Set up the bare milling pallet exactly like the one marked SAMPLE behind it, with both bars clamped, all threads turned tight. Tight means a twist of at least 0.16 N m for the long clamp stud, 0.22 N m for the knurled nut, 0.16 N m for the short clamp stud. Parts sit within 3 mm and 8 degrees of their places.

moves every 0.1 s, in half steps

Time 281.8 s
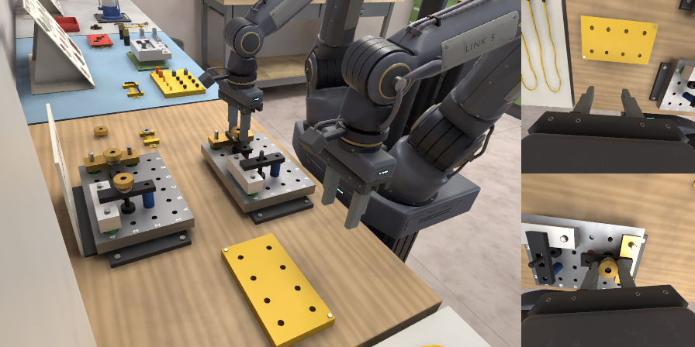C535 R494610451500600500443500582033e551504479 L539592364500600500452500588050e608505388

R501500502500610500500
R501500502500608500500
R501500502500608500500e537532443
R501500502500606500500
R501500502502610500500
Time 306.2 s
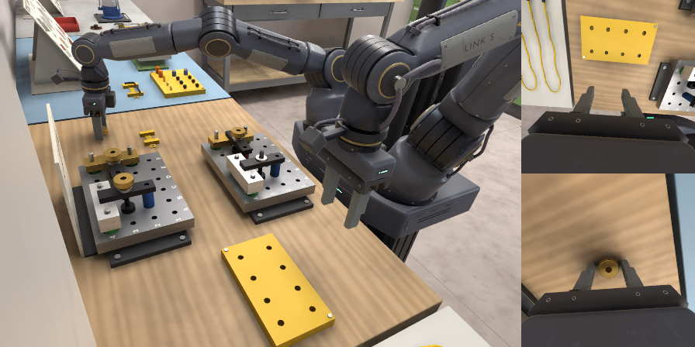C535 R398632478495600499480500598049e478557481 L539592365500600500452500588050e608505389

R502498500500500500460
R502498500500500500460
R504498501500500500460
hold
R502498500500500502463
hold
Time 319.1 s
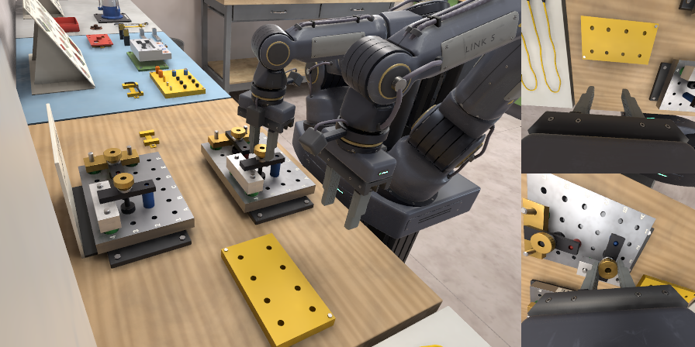C535 R508606425500600500579500439032e584537445 L539592364500600500452500588050e608505388

hold
hold
R501498502500500500510
hold
hold
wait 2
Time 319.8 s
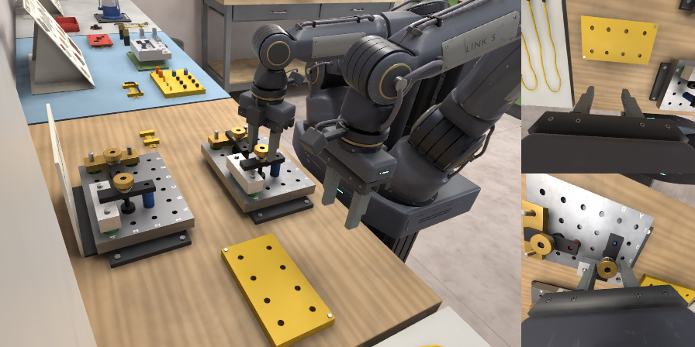C535 R509605424500600500579500439042e584537445 L539592364500600500452500588050e608505388

R499500504
R499500504500476500500
R501500504500432500500
R501498502500400500500e487462521
R501498502500386500500
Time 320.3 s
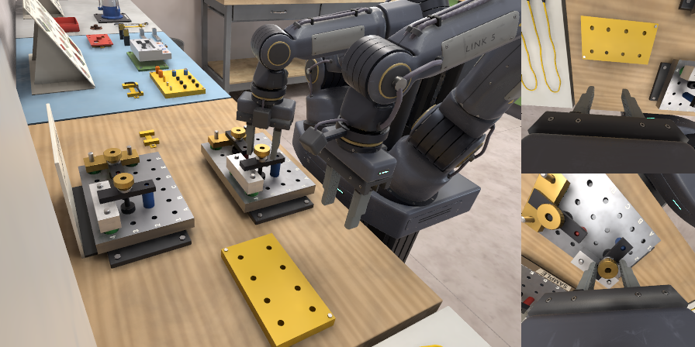C535 R508606425500600500599501486042e582532448 L539592364500600500452500588050e608505388

R500498502500388500500e479460526
R501498504500388500500
R501498502500386500500
R501498502500386500500e472460532
R500498502500388500500
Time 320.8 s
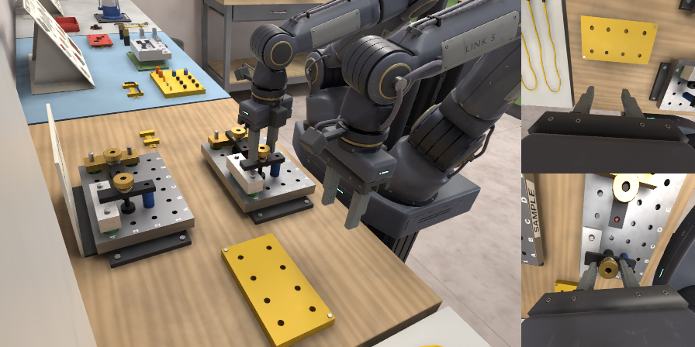C535 R508606425500600500564500577042e576521456 L539592364500600500452500588050e608505388

R500498502500388500500
R501498502500386500500e463462534
R501498504500386500500
R501500504500388500500e461470532
R501500502500388500500
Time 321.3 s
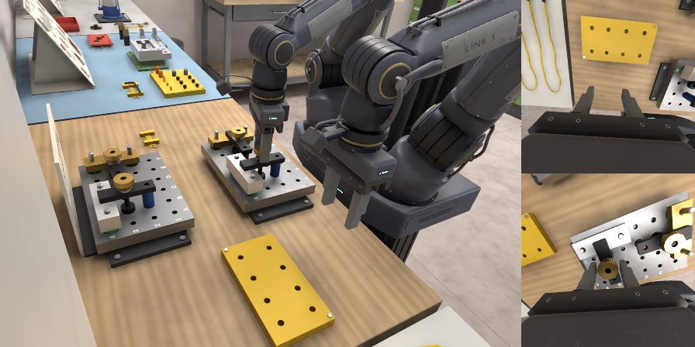C535 R508606425500600500467500595042e566512465 L539592364500600500452500588050e608505388

R501498502500388500500
R501498502500386500500e457478531
R500498502500386500500
R501498502500386500500
R501498502500388500500e458488529
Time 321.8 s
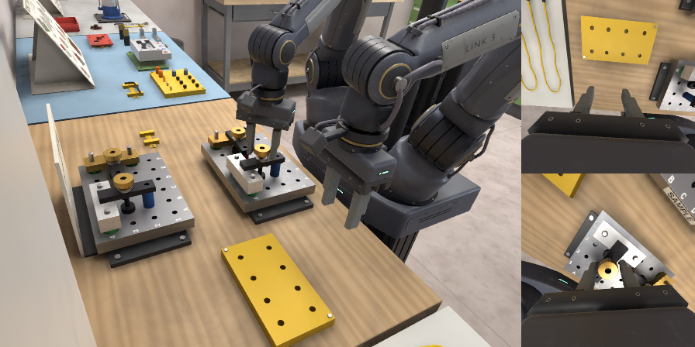C535 R508605424500600500402500521042e554506473 L539592364500600500452500588050e608505388

R501498504500388500500
R500498502500388500500
R500498502500386500500e460492521
R501500502500386500500
R501500502500388500500
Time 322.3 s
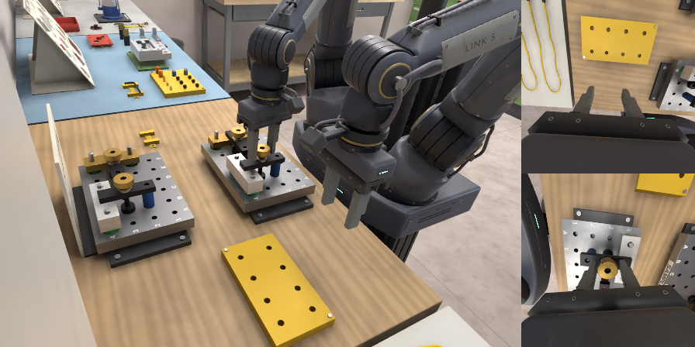C535 R509606425500600500431500427042e544504480 L539592364500600500452500588050e608505388

R501498504500386500500e464500520
R501498502500388500500
R501498502500410500500
R500498502498456500500
hold
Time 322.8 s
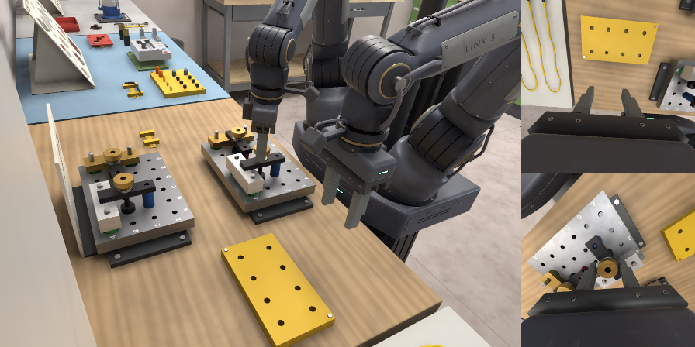C535 R508605425500600500495500400042e536504484 L539592364500600500452500588050e608505388

R501500502500500500500
R501500502500500500460
R501498502500500500460
R501498502500500500460
hold
hold
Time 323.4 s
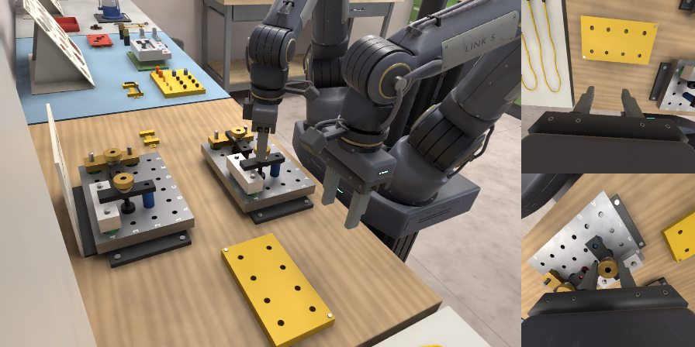C535 R508605425500600500496500400034e536504484 L539592364500600500452500588050e608505388

R501500502500502500490
R501500502500526500490
R501500502500568500490e524500485
R501500502500600500500
R501500502500610500500
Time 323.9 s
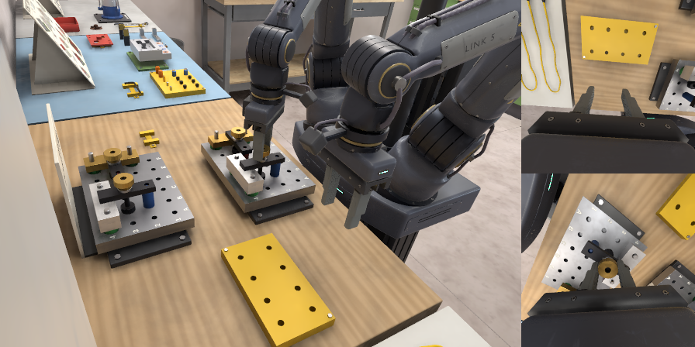C535 R508605425500600500455500411033e540504482 L539592364500600500452500588050e608505388

R501500502500612500500e539502477
R501500502500616500500
R502500500500616500500
R500500500500614500500e542510471
R500500500500612500500
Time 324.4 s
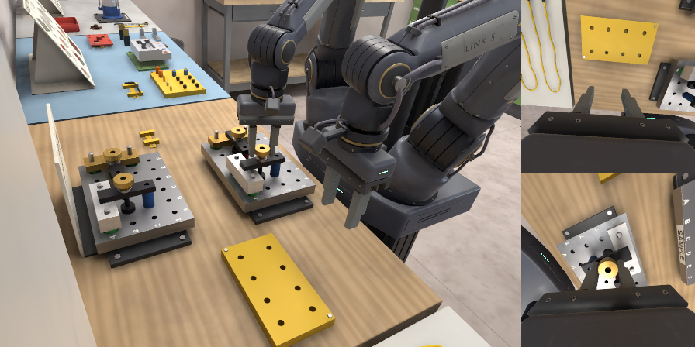C535 R508605425500600500400500492033e550505476 L539592364500600500452500588050e608505388

R500500500500612500500
R500500500500614500500e545518468
R500500502500614500500
R500500502500612502500
R500500502500614502500e544526463
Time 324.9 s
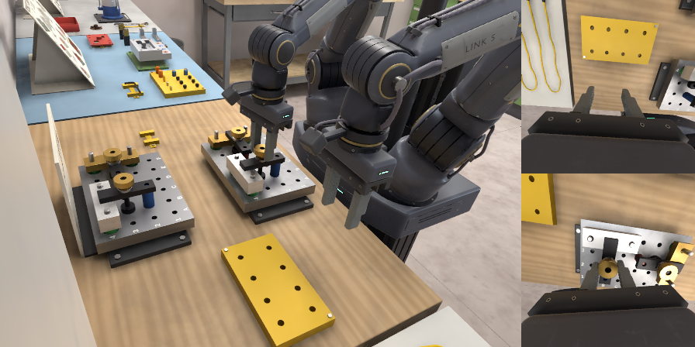C535 R509606425500600500441500581033e562509468 L539592364500600500452500588050e608505388

R500500502500612500500
R500500502500614500500
R500500502500614500500e543536461
R500500502500612500500
R500500502502612500500
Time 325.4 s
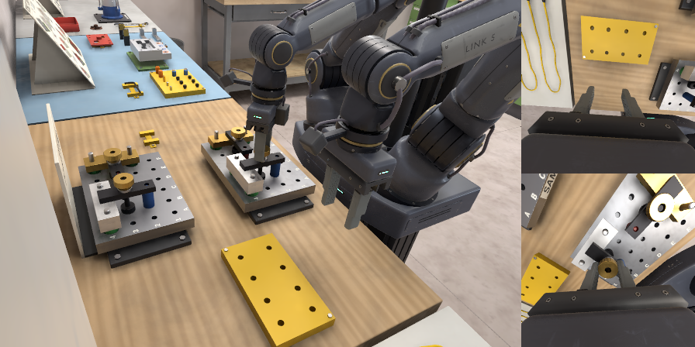C535 R509606425500600500538500592033e572517459 L539592364500600500452500588050e608505388

R499500504502612500500e534542463
R499500504500614500500
R499500504500614500500
R499500504500614500500e525546465
R499500504502612500500
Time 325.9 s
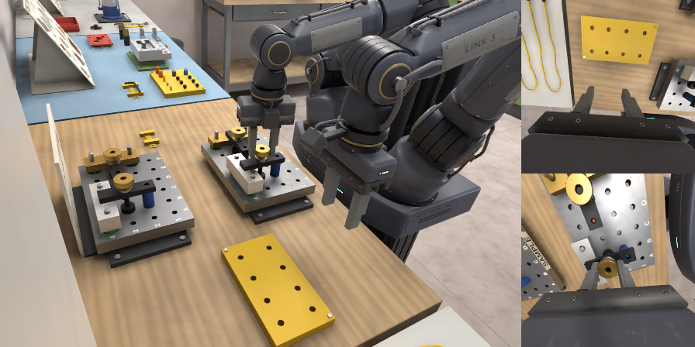C535 R509606424500600499599500516033e580528450 L539592364500600500452500588050e608505388

R499500504502614500500
R501500504500612500500e517546473
R501500504500588500500
R501500502500544500500
R501500502500512500500
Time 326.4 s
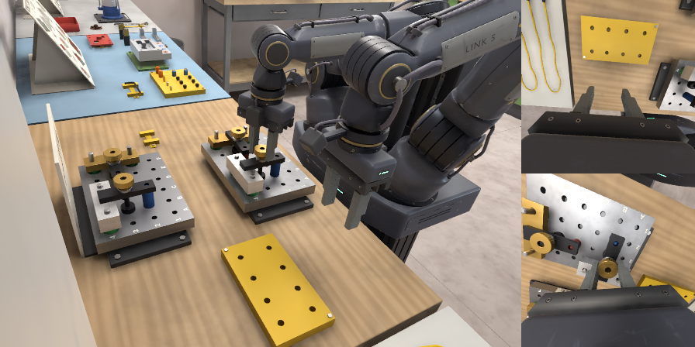C535 R508606425500600500580500439033e584537445 L539592364500600500452500588050e608505388

hold
R501500502500500500500
hold
R501500502500500500510
R501500502500500500509
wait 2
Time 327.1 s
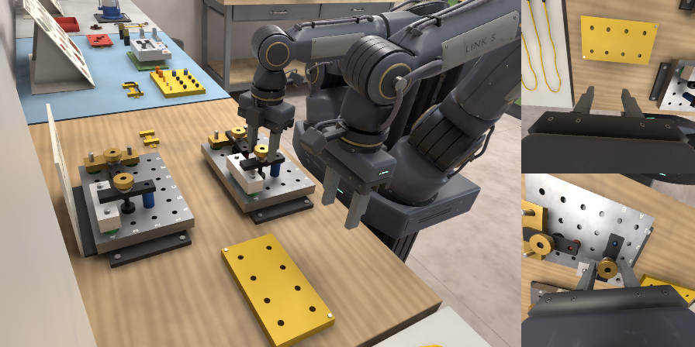C535 R509606424500600500579500439043e584538444 L539592364500600500452500588050e608505388

hold
R499498504
R499498504500476500500
R499498504500432500500
R501498502500398500500e488462522
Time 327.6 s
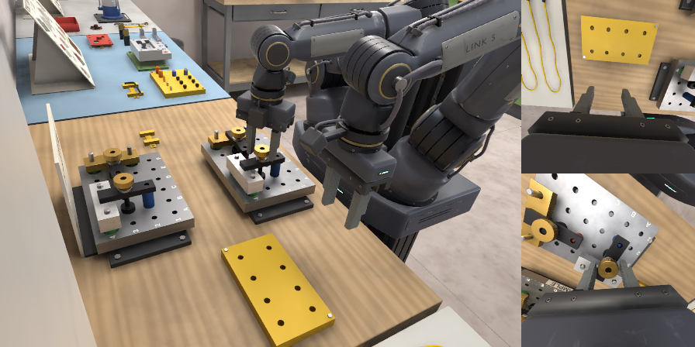C535 R508606425500600500594500467042e583535446 L539592364500600500452500588050e608505388

R501498502500386500500
R501498502500388500500e483460527
R501498502498390500500
R501498502500386500500
R501498502500388500500e472460530
